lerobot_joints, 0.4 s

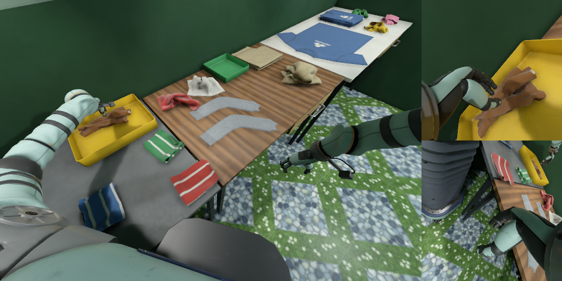R joints 112 52 -144 105 -23 20 88, 423 -209 854, 0 -24 -97, 2 97 -24, 53, tips 13 7 104, 18 72 106, 3 72 105. L joints 21 64 -9 69 46 -61 68, 513 658 873, 12 13 -98, -67 -72 -18, 17, tips 9 -24 104, 18 -56 105, 4 -50 106. Torso joints 264. Base. Head 14 49. Camera 121 21 1381, 56 16 -81, 25 -97 -2
{"right_j1.pos": 111.6, "right_j2.pos": 52.1, "right_j3.pos": -144.0, "right_j4.pos": 105.3, "right_j5.pos": -23.3, "right_j6.pos": 19.5, "right_j7.pos": 88.2, "right_grip.pos": 66, "right_thumb_x.pos": 12.5, "right_thumb_y.pos": 6.6, "right_thumb_z.pos": 104.3, "right_index_x.pos": 17.7, "right_index_y.pos": 71.9, "right_index_z.pos": 105.5, "right_middle_x.pos": 3.2, "right_middle_y.pos": 72.1, "right_middle_z.pos": 105.1, "left_j1.pos": 21.1, "left_j2.pos": 64.2, "left_j3.pos": -9.3, "left_j4.pos": 68.7, "left_j5.pos": 46.1, "left_j6.pos": -60.7, "left_j7.pos": 67.7, "left_grip.pos": 21, "left_thumb_x.pos": 9.2, "left_thumb_y.pos": -23.7, "left_thumb_z.pos": 104.1, "left_index_x.pos": 17.6, "left_index_y.pos": -56.4, "left_index_z.pos": 105.3, "left_middle_x.pos": 3.6, "left_middle_y.pos": -50.1, "left_middle_z.pos": 105.8, "t1.pos": 264.1, "forward.pos": 0.0, "left.pos": 0.0, "turn_left.pos": 0.0, "pan.pos": 14.3, "tilt.pos": 48.6}

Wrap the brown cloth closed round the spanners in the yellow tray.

{"right_j1.pos": 111.6, "right_j2.pos": 52.1, "right_j3.pos": -144.0, "right_j4.pos": 105.4, "right_j5.pos": -23.3, "right_j6.pos": 19.5, "right_j7.pos": 88.2, "right_grip.pos": 66, "right_thumb_x.pos": 12.6, "right_thumb_y.pos": 6.5, "right_thumb_z.pos": 104.3, "right_index_x.pos": 17.7, "right_index_y.pos": 72.4, "right_index_z.pos": 105.4, "right_middle_x.pos": 3.3, "right_middle_y.pos": 72.3, "right_middle_z.pos": 105.2, "left_j1.pos": 28.0, "left_j2.pos": 59.3, "left_j3.pos": -11.7, "left_j4.pos": 67.0, "left_j5.pos": 46.0, "left_j6.pos": -69.0, "left_j7.pos": 71.3, "left_grip.pos": 21, "left_thumb_x.pos": 9.2, "left_thumb_y.pos": -23.4, "left_thumb_z.pos": 104.1, "left_index_x.pos": 17.7, "left_index_y.pos": -56.3, "left_index_z.pos": 105.3, "left_middle_x.pos": 3.6, "left_middle_y.pos": -50.2, "left_middle_z.pos": 105.8, "t1.pos": 264.1, "forward.pos": 0.0, "left.pos": 0.0, "turn_left.pos": 0.0, "pan.pos": 14.2, "tilt.pos": 48.6}
